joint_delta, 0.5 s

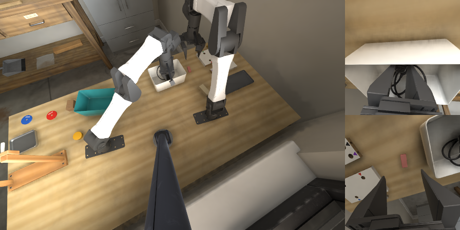R joints 0 27 72 83 90 3, 398 -295 115, -4 0 -100, 4 100 0, 75. L joints 55 69 11 90 92 44, 330 -130 49, 12 -11 -99, 19 98 -9, 25. Camera -107 -17 619, 35 -11 -93, -30 -96 0

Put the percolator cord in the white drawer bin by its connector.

L471477544499421090490
